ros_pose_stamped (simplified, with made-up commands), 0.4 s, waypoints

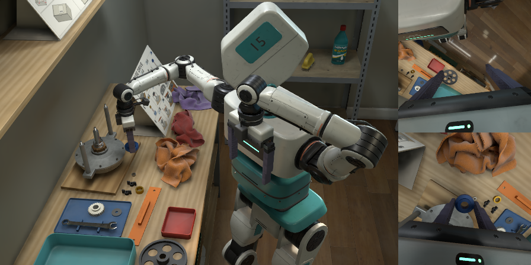R 312 -540 125, 0 0 -100, 40 92 0, 57. L 271 139 447, 0 0 -100, 0 100 0, 128. Base. Camera 951 866 1330, -46 -65 -61, -80 60 -4
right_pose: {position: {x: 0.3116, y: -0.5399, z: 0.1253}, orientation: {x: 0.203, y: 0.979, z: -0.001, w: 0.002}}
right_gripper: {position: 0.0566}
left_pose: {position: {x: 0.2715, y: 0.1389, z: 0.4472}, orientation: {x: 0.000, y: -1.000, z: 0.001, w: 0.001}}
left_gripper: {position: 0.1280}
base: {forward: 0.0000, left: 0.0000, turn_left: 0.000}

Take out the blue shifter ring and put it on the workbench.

right_pose: {position: {x: 0.2941, y: -0.5232, z: 0.0452}, orientation: {x: 0.165, y: 0.986, z: 0.000, w: 0.001}}
right_gripper: {position: 0.0479}
left_pose: {position: {x: 0.2715, y: 0.1388, z: 0.4473}, orientation: {x: 0.000, y: -1.000, z: 0.000, w: 0.000}}
